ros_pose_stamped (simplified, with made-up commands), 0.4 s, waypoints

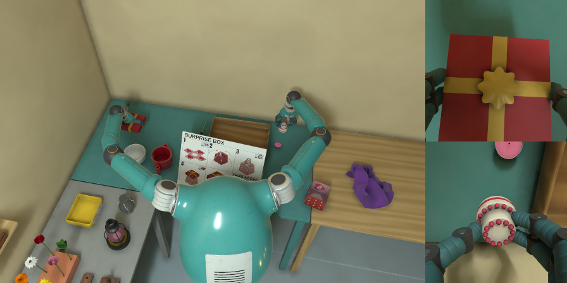R 633 -388 94, 10 4 -99, 16 99 6, 29, tips 0 -22 146, 12 24 146, -12 23 147. L 707 464 99, 47 -15 -87, -31 -95 -1, 108, tips 0 65 146, 12 -60 147, -12 -61 147. Base. Camera -681 77 1647, 62 -3 -79, -6 -100 -1
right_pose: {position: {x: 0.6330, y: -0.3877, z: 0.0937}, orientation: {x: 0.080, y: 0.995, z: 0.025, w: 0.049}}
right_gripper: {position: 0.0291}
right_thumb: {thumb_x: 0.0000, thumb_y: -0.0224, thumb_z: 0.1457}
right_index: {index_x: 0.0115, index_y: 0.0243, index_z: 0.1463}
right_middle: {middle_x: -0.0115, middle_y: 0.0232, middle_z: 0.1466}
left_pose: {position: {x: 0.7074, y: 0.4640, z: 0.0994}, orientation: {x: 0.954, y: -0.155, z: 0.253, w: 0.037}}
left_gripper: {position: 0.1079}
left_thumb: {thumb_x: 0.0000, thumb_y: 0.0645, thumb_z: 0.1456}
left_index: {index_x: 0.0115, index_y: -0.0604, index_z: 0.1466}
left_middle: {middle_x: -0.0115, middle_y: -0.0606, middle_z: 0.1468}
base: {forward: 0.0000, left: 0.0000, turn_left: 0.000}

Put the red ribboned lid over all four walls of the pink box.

right_pose: {position: {x: 0.5990, y: -0.3847, z: 0.1357}, orientation: {x: -0.143, y: 0.988, z: 0.037, w: 0.042}}
right_gripper: {position: 0.0144}
right_thumb: {thumb_x: 0.0000, thumb_y: -0.0177, thumb_z: 0.1445}
right_index: {index_x: 0.0115, index_y: 0.0213, index_z: 0.1462}
right_middle: {middle_x: -0.0115, middle_y: 0.0192, middle_z: 0.1456}
left_pose: {position: {x: 0.6826, y: 0.4450, z: 0.2355}, orientation: {x: 0.955, y: -0.150, z: 0.255, w: 0.039}}
left_gripper: {position: 0.0929}
left_thumb: {thumb_x: 0.0000, thumb_y: 0.0596, thumb_z: 0.1472}
left_index: {index_x: 0.0115, index_y: -0.0549, index_z: 0.1474}
left_middle: {middle_x: -0.0115, middle_y: -0.0556, middle_z: 0.1475}
